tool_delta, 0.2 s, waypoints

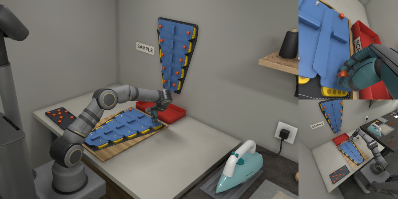R 60 767 1295, 0 100 -1, -27 0 96, 10, tips 12 25 105, 18 48 106, 3 47 105. Base. Camera 809, 2 44 90, 100 -4 0

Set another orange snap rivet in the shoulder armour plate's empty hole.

R500500506500500500490t501510497i499493498m500497499 B500500500
